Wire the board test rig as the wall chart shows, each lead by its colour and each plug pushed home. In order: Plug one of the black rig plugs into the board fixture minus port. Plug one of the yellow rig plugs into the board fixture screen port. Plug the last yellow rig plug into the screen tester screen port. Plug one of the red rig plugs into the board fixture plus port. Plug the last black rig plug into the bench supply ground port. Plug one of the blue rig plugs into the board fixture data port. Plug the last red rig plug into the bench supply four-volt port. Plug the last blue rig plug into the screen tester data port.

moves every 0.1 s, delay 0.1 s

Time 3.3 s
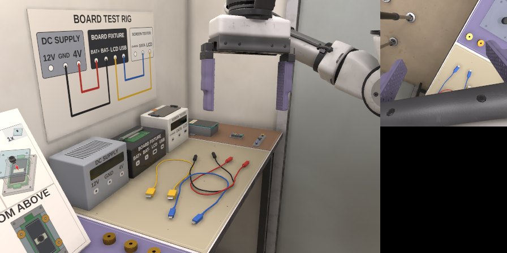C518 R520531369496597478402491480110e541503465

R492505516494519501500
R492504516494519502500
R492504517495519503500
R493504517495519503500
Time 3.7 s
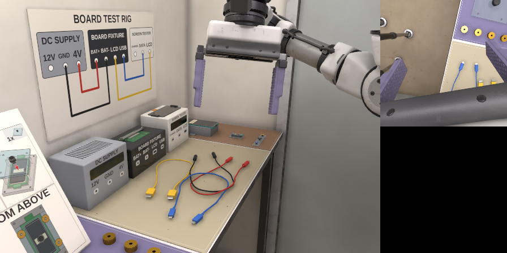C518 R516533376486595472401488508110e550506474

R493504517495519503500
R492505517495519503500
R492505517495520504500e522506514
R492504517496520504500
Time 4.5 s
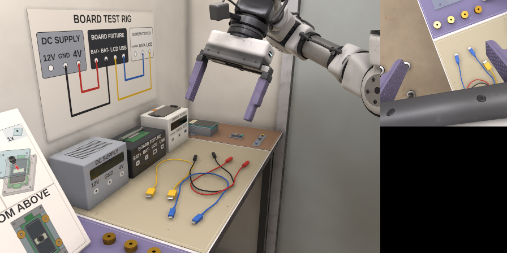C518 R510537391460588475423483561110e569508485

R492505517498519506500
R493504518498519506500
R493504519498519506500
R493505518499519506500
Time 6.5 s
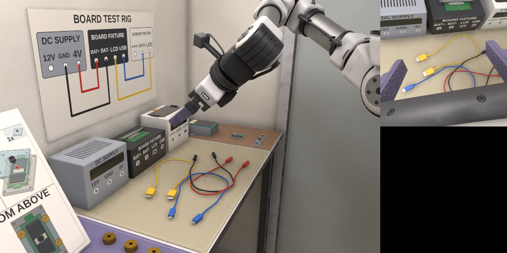C518 R496546428447560560552467579110e561490474

R498502507502507501500
hold
hold
R500500500500500500500
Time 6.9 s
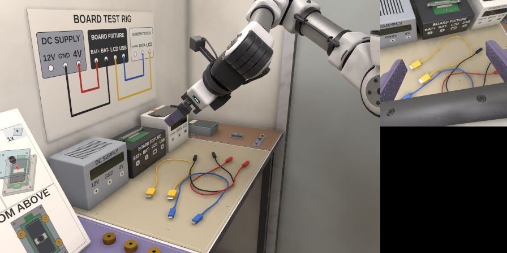C518 R496547430451558565557466574110e559489472

R500501501500501500460
R501506507499504501460
R502513515497509501460
R502520524496514502500
R503524530495517502460
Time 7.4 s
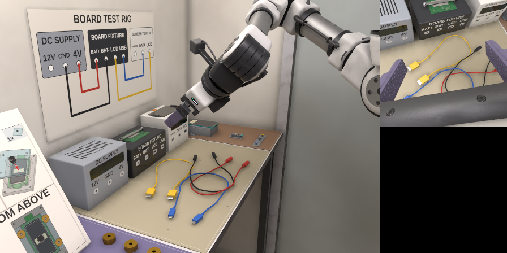C518 R496550434456559567564469570099e559493474

R504527532495518503460
R504527533495518504469
R504527532495518504500
R504527532495518504500
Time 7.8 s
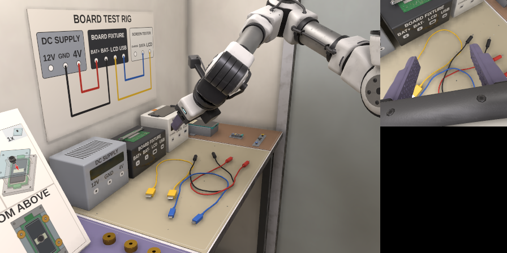C518 R498561447471563572581477553057e561500479

R504527533496518505500e507507506
R504527533496518505500e506504504
R504526532496519505500e506509506
R504527532496519505500
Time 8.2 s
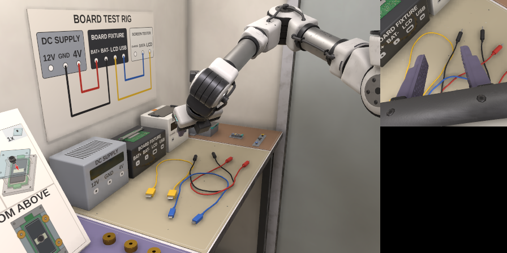C518 R499573461486566574594485531046e564504482

R504528532496518506500e506516507
R505528532497518506500e505506504
R505527531498518506500e503507503
R504526530498517506500e504514505
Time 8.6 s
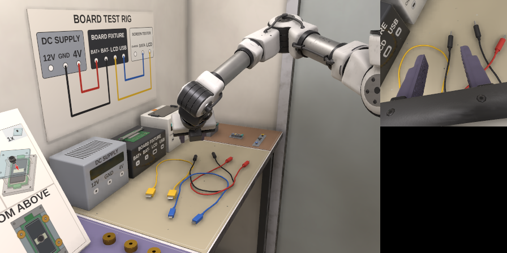C518 R501584474501569573600494505046e566509484

R503522525498514505500
R503516519499511504500
R502508510
R501503504500502501500
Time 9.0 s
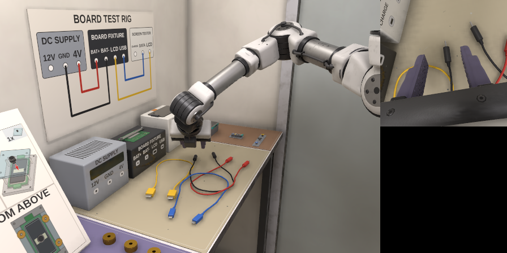C518 R502593484510571570599500486046e567515486

R500500500
hold
hold
hold
R500508503500499500480
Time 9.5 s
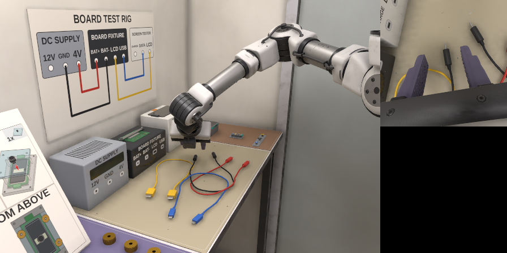C518 R502593484510571570599501486046e567515486

R501517506
R502521507
R501519506
R501516503
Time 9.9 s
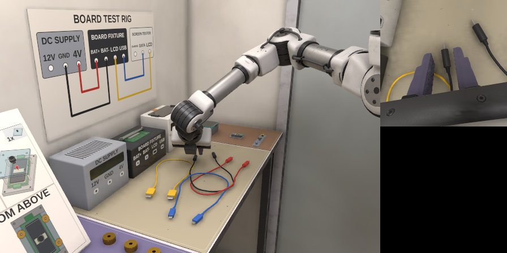C518 R503600487509571570599500487026e567519486

R500514501
R500508500
R500503500
hold
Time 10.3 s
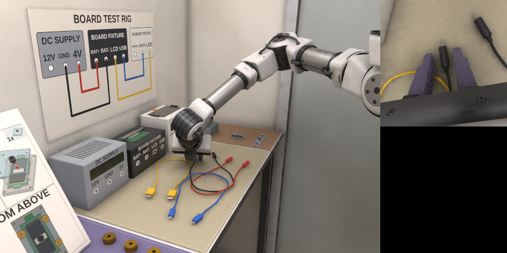C518 R503604487509571570599501487026e567521486

R500501500499500499474
hold
R500501500500500500500
hold
hold
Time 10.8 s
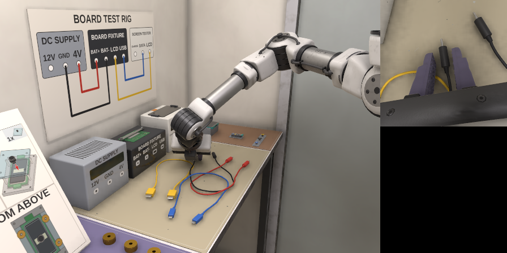C518 R503604487510571570599500486011e567521486

hold
hold
hold
R499488499500498500500
R497476497500495500500
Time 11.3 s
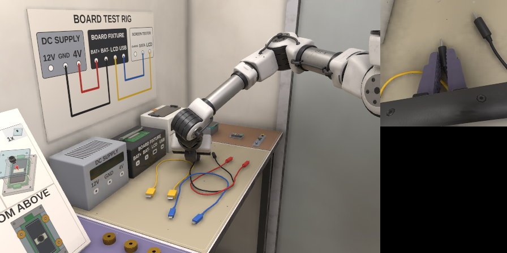C518 R503602487509571570599500487010e567520486

R494470493500489500500
R491473489500484500500
R489482487500481500500
R489490487500480500500
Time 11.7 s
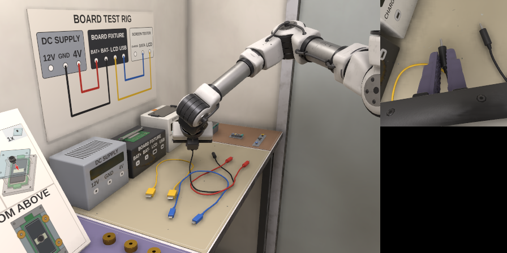C518 R499592483494571571600500508010e571511486

R489496487500480500500
R489498486500480500500
R489500486500480500500
R489500487500480500500e508491500
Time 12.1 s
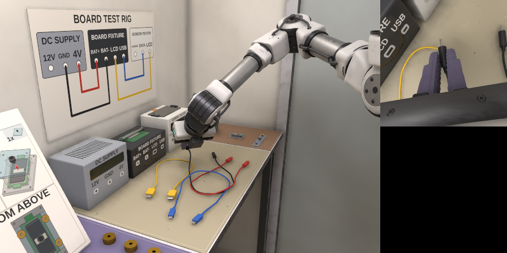C518 R495590477475570566593500536010e574508487

R489499487500480500500
R489499486500480500500
R490500486500480501500
R489499486500480501500
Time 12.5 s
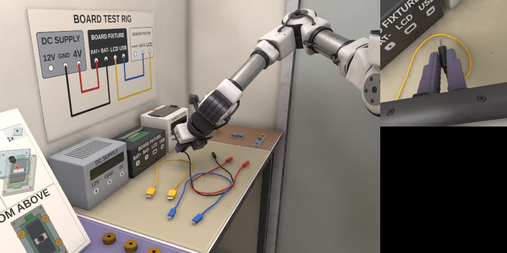C518 R490590471457570557579500561010e578505487

R489499486500480500500
R489499485500480500500e516508506
R489500485500480500500e517511507
R489501487500481501500e513506504
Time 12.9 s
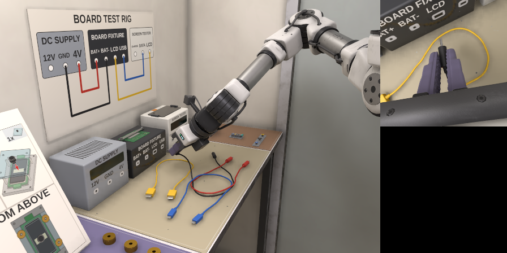C518 R486590465442570543559500581010e584507489

R486508492500483500500
R483514498500487500500
R483513503499492500500
R486508505
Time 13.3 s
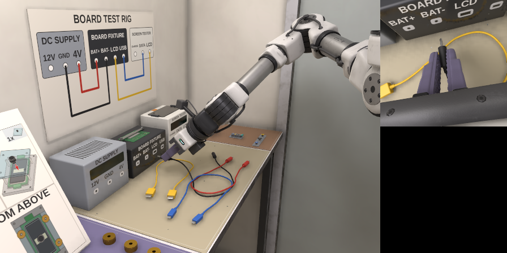C518 R479594464435570531543500591010e584510490

R488503505
R490500505
R493500504
hold
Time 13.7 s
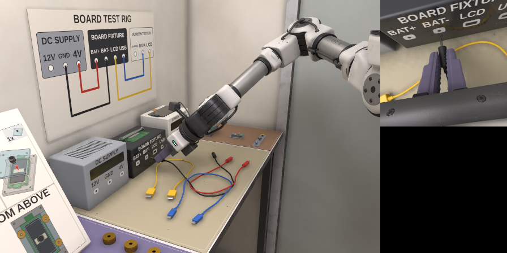C518 R475595466435570530542500591010e582511489

hold
hold
R498499501501500501500
R495500502e496499499
R493500503501500501500
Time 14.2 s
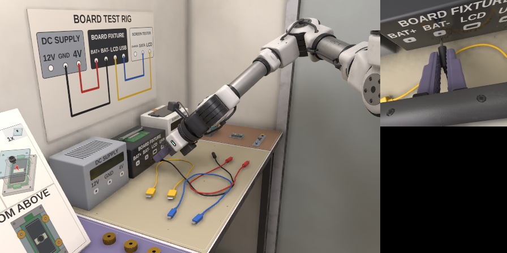C518 R474595466434569531542500591010e581511489

R492500504
R492500504
R492500504
R492500504
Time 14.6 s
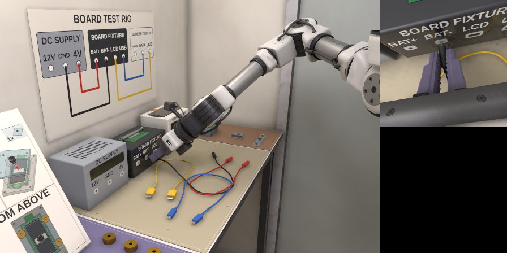C518 R471595468434569531542500591010e579511489

R491500505
R489500505500500501500
R488500506
R490500505
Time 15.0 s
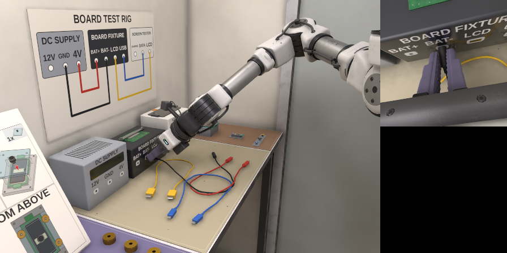C518 R470595468435570531543500590010e578512489

hold
hold
R496499503
R500499500501500502515e501500500
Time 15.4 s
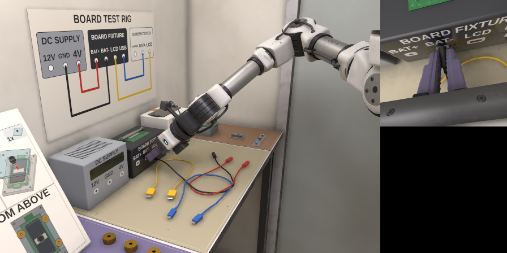C518 R470595468435570530542500591010e578511489

hold
R500499500
hold
R502499499
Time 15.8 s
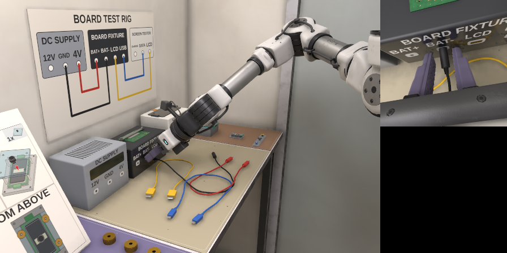C518 R469594468434569531542500591025e578511489

R507490496
R511481493500498500529
R511482490500491500500e519489501
R507490488500485500500e522498504
